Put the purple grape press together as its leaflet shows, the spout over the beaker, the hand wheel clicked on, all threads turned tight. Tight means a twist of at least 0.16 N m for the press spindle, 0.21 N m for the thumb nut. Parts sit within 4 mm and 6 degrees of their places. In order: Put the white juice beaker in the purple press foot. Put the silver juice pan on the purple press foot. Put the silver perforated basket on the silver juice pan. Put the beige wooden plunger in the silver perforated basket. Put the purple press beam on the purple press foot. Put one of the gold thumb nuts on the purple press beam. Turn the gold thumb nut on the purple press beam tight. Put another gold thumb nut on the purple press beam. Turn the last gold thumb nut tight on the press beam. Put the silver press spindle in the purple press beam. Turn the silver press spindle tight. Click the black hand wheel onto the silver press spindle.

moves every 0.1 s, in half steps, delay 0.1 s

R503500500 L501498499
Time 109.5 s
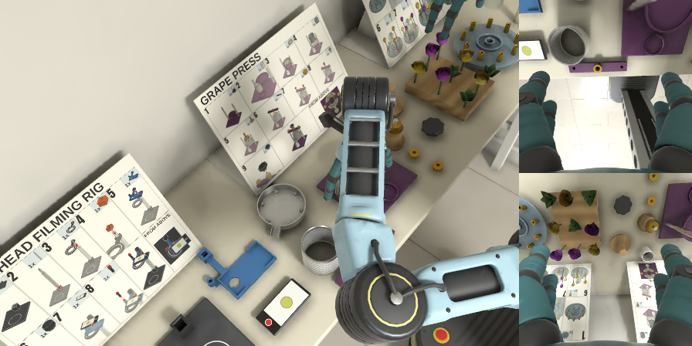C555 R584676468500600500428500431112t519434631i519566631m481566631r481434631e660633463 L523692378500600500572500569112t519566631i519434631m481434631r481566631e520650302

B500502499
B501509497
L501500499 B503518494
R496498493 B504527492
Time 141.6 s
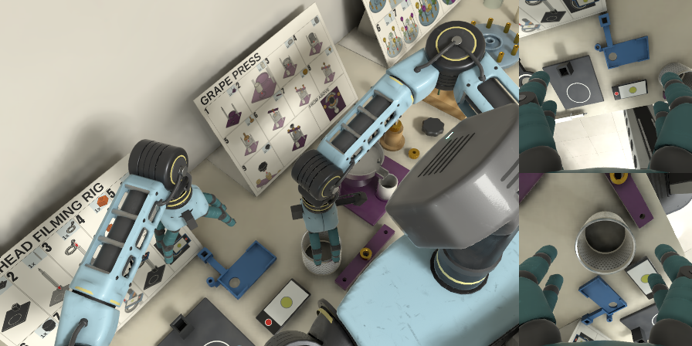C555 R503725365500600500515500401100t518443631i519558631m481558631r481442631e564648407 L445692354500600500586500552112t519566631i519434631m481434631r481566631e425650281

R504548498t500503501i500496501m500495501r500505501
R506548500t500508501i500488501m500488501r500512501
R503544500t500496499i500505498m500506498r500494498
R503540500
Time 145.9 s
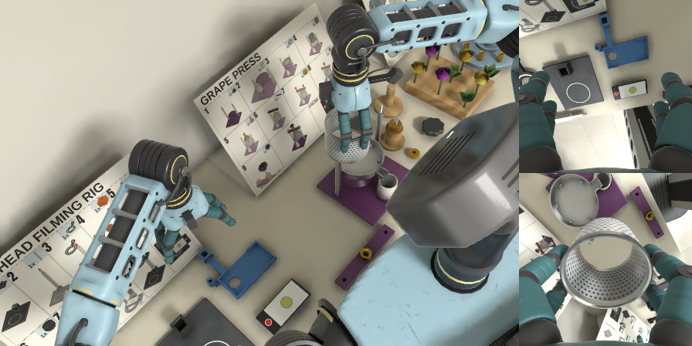C555 R521679402499600499515499401074t519456631i519546631m481546631r481456631e595638410 L445692354500600500586500552112t519566631i519434631m481434631r481566631e425650281

R551548597
R542582578
R527608550
R516622526
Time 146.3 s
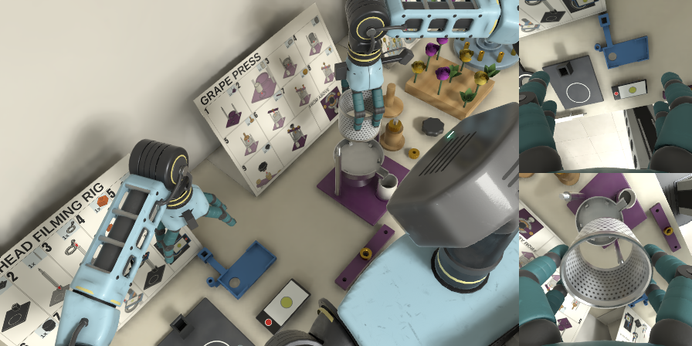C555 R529687417500600499515499401074t519456631i519546631m481546631r481456631e604643411 L445692354500600500586500552112t519566631i519434631m481434631r481566631e425650281

R507624510
R504618501
R504598498
R503572497
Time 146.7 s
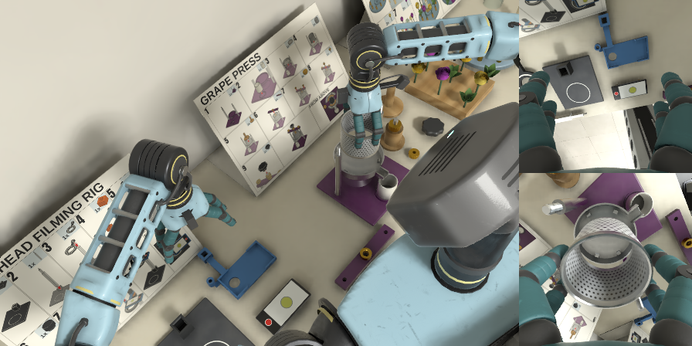C555 R530707420500600499515499401074t519456631i519546631m481546631r481456631e606651413 L445692354500600500586500552112t519566631i519434631m481434631r481566631e425650281

R503542497e499510501
R501520499
hold
hold
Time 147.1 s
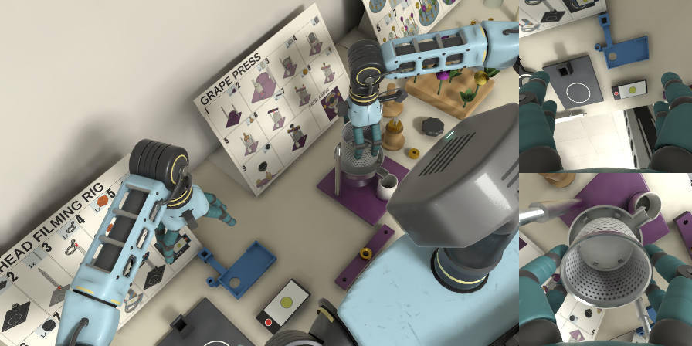C555 R530715420500600500515500401074t519456631i519546631m481546631r481456631e606654413 L445692354500600500586500552112t519566631i519434631m481434631r481566631e425650281

R501498499
hold
R501500499
R500502497501500499500
R499506499
R499508499
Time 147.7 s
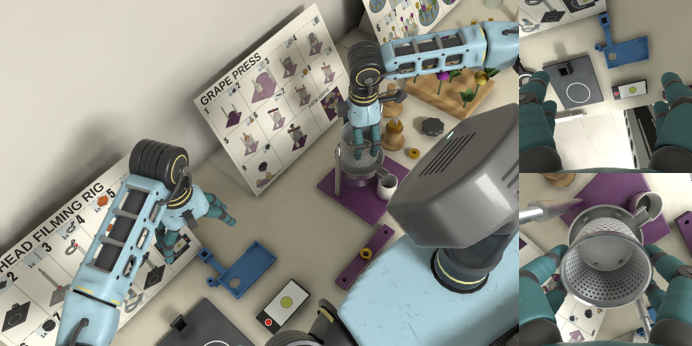C555 R530716420500600500515500401074t519456631i519546631m481546631r481456631e606654413 L445692354500600500586500552112t519566631i519434631m481434631r481566631e425650281

R501512499501500499500
R501512499
R503512497
R501512499
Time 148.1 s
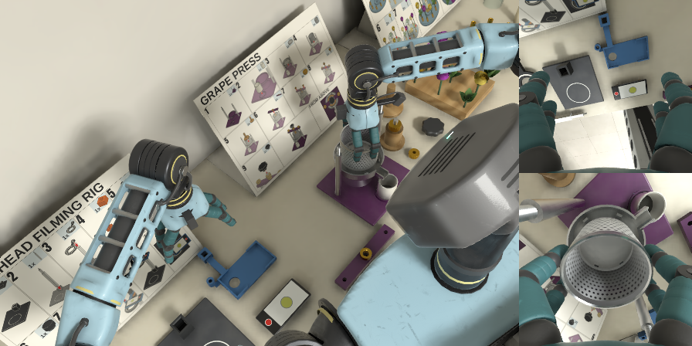C555 R530718420501600501515500401074t519456631i519546631m481546631r481456631e605655413 L445692354500600500586500552112t519566631i519434631m481434631r481566631e425650281

R501512499
R501512499
R501510499
R501506499
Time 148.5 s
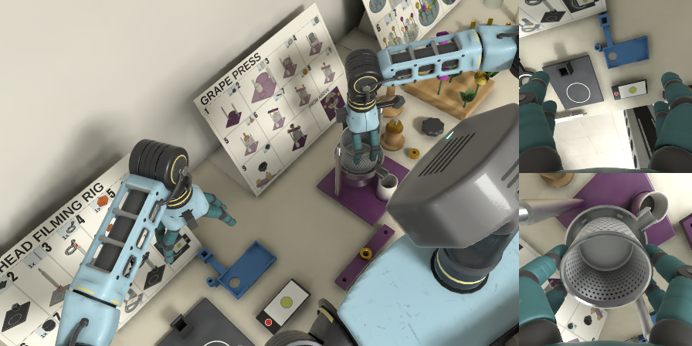C555 R530720420501600501515500401074t519456631i519546631m481546631r481456631e605656414 L445692354500600500586500552112t519566631i519434631m481434631r481566631e425650281

R501504499
R501504499
R501504499
R501504499
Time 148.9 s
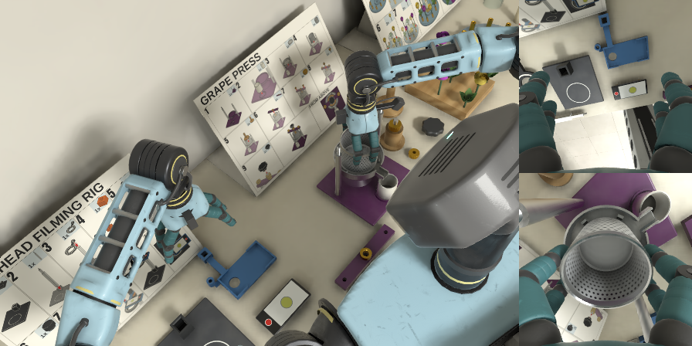C555 R530721420501600501515500401074t519456631i519546631m481546631r481456631e605656414 L445692354500600500586500552112t519566631i519434631m481434631r481566631e425650281

hold
R501498499t499517499i501473498m501472497r501527497
Ri501473498m501472497r501527497
Ri501473498m501472497r501527497
Ri501473498m501472497r501527497
Ri501473498m501472497r501527497
Ri501473498m501472497r501527497
Rt500510500i501484500m501483500r501517499
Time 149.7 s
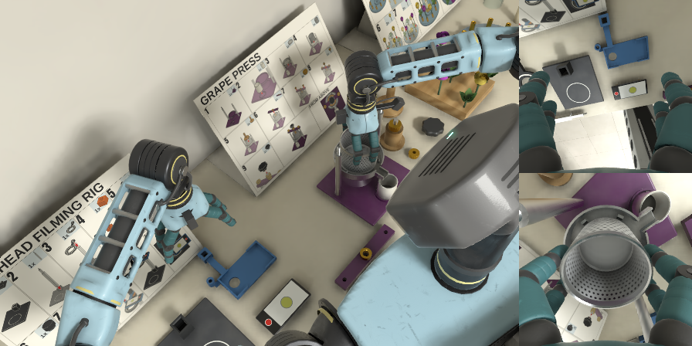C555 R530721420501600500515500401074t519456631i519546631m481546631r481455631e605656414 L445692354500600500586500552112t519566631i519434631m481434631r481566631e425650281

Rt500502500i500497500m500497500r500503500
Rt500498500i500502500m500502500r500498500
Rt500496500i500503500m500503500r500496500
Rt500493500i500506500m500506500r500493500
Rt500493500i500507500m500506500r500493500
R501494499t500496500i500503500m500503500r500496500
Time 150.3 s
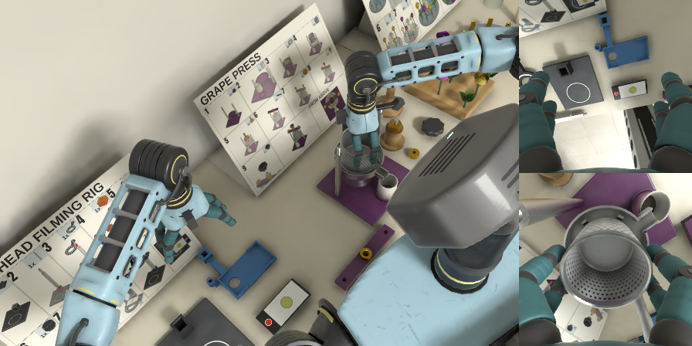C555 R530721420501600501515500401085t519450631i519551631m481551631r481450631e605656414 L445692354500600500586500552112t519566631i519434631m481434631r481566631e425650281

R501480499r500499500
R501462499i500499500m500499500
R501446499t499501500
R503440497
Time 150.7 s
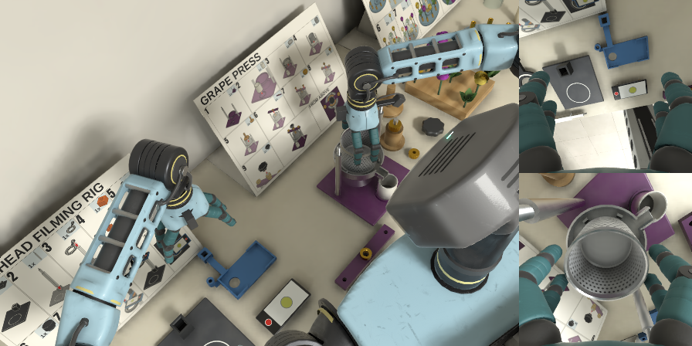C555 R530717420501600501515501401089t519447631i519553631m481553631r481448631e605655414 L445692354500600500586500552112t519566631i519434631m481434631r481566631e425650281

R503446497500500503500
R501460499
R501478499
hold
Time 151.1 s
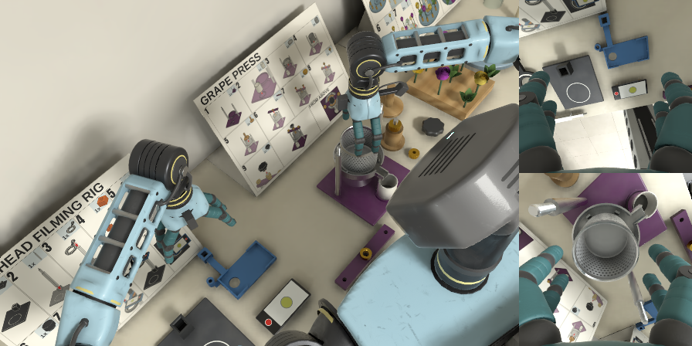C555 R530709420500600501515501401088t518448631i519553631m481552631r481448631e606652413 L445692354500600500586500552112t519566631i519434631m481434631r481566631e425650281

hold
hold
R515490519499506501500t500504500i500497500m500496500r500504500
R530478544499514504500t500512500i500489500m500488500r500512500
R549464573499526510500t500512500i500489500m500488500r500512500
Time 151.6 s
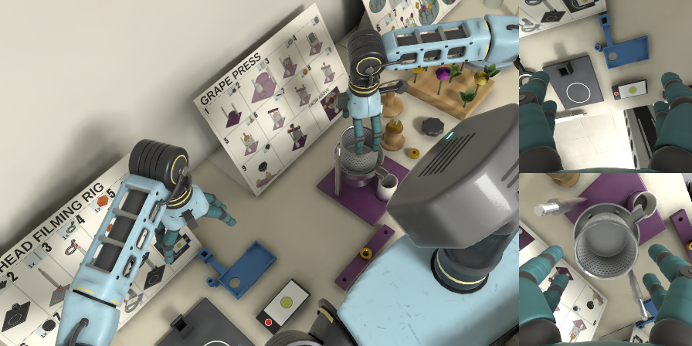C555 R530708420500600501515501401087t518449631i519552631m481552631r481448631e607652413 L445692354500600500586500552112t519566631i519434631m481434631r481566631e425650281

R561454593499532513500t500512500i500489500m500488500r500512500
R570448604500538514500t500512500i500489500m500488500r500512500
R571446608502538513500t500512500i500489500m500488500r500512500
R573448609502540513500t500510500i500488500m500488500r500512500
